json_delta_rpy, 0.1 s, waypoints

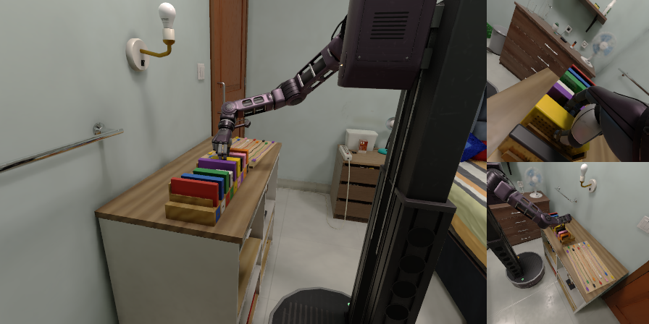R 479 -105 892, -4 14 -99, -2 99 14, 29, tips 13 17 105, 20 59 105, 5 59 105, -9 36 47, -19 35 43. Base. Camera 184 752 1214, 24 -91 -34, -96 -26 3

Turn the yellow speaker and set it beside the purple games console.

{"arm": {"position": {"x": 0.6, "y": -0.9, "z": -0.4}, "rotation": {"roll": -0.7, "pitch": 0.0, "yaw": 0.0}, "grip": 0.19, "thumb": {"thumb_x": 0.0, "thumb_y": 2.0, "thumb_z": -0.5}, "index": {"index_x": 0.0, "index_y": -0.5, "index_z": -0.5}, "middle": {"middle_x": 0.0, "middle_y": -0.5, "middle_z": -0.5}, "ring": {"ring_x": 0.8, "ring_y": -0.7, "ring_z": -0.1}, "little": {"little_x": 0.8, "little_y": -0.8, "little_z": 1.5}}, "base": {"forward": 0.0, "left": 0.3, "turn_left": 0.0}}
